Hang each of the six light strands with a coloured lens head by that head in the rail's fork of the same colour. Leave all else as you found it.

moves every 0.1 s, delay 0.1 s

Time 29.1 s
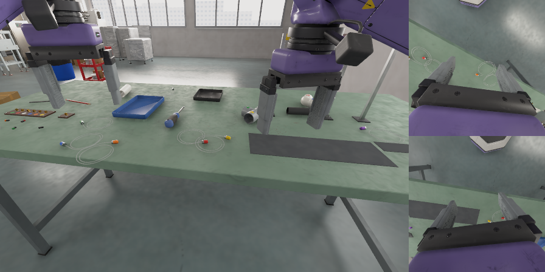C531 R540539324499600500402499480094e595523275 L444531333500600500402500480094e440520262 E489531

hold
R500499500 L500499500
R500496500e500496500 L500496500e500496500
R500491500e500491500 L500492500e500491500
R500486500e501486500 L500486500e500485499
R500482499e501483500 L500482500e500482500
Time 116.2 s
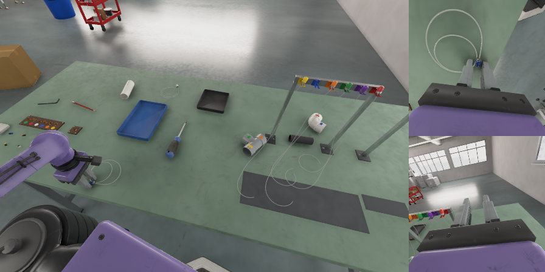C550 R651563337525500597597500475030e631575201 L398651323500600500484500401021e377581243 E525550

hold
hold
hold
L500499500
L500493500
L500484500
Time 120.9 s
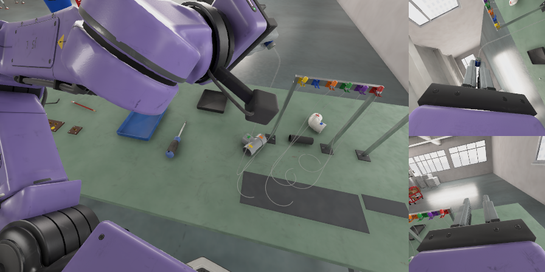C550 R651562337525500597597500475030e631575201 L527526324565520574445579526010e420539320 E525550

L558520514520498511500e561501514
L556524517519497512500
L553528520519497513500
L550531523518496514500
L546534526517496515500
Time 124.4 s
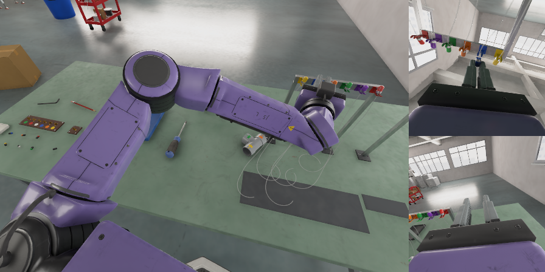C550 R651562337525500597597500475030e631574201 L583570362546500589411500546010e477546322 E525550

L502502507499501499500
L501503506
hold
hold
hold
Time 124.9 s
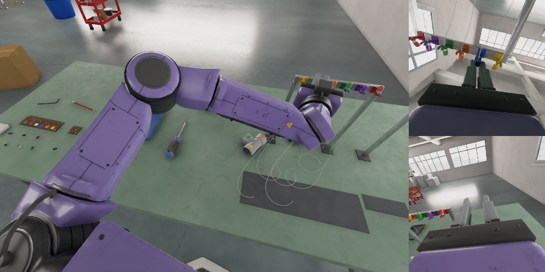C550 R651562337525500597597500475030e631574201 L584571365547500588412501547010e478547322 E525550

L500501500
L500501500500499500512
hold
L499501500
hold
hold
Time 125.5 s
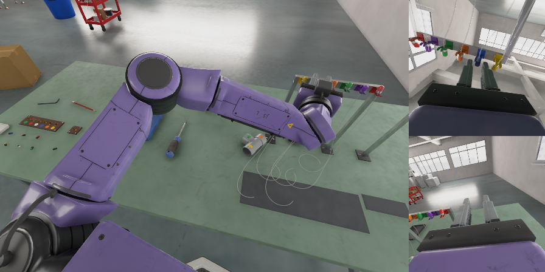C550 R651562337525500597597500475030e631574201 L584571365546500589411501546022e478547322 E525550

hold
hold
hold
hold
hold
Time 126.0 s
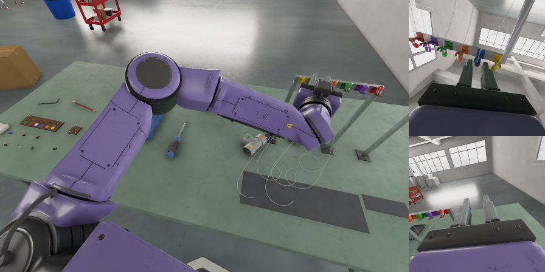C550 R651562337525500597597500475030e631574201 L584571365546500589411501546022e478547322 E525550

hold
hold
hold
hold
hold
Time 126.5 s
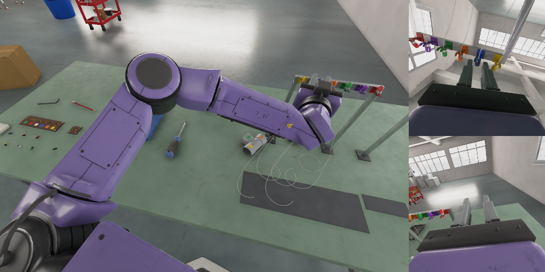C550 R651562337525500597597500475030e631574201 L584571365546500589411501546022e478547322 E525550

hold
hold
hold
L497498494
L493497488
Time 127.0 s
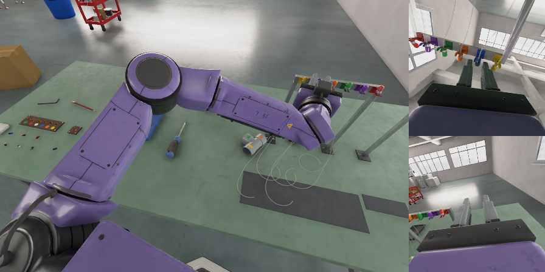C550 R651562337525500597597500475030e631574201 L584571365546500589411501546022e478547322 E525550

L488496477
L483495468501500500540e489496504
L481494457500501500540e488494503
L480492451500502500540e490494502
L483491454500502500532e493493500
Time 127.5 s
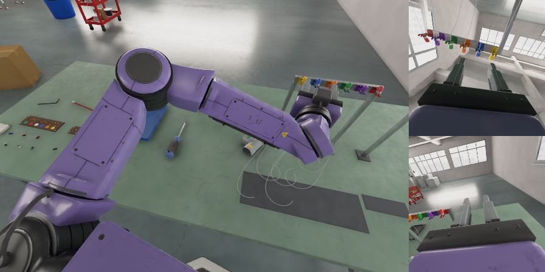C550 R651563337525500597597500475030e631575201 L578570354547500588412500547062e474545323 E525550

L487491462500502500500e496495499
L492494478
hold
L499499499
hold
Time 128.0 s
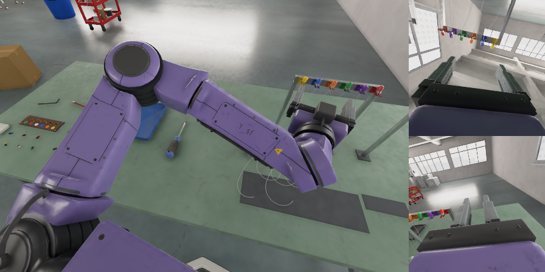C550 R651562337525500597597500475030e631574201 L572567339549500587413500549094e471543323 E525550

hold
hold
hold
hold
hold
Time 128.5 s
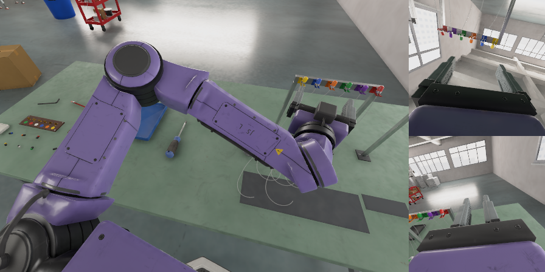C550 R651562337525500597597500475030e631574201 L572567339549500587413501549094e472543323 E525550

hold
hold
hold
hold
hold
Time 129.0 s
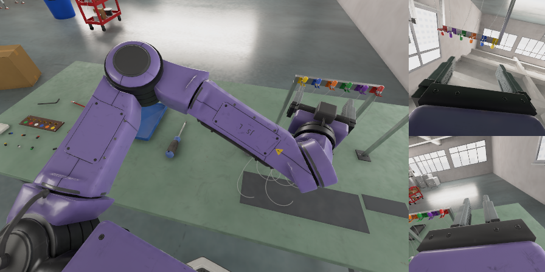C550 R651562337525500597597500475030e631574201 L572567339549500587413501549094e472543323 E525550

done
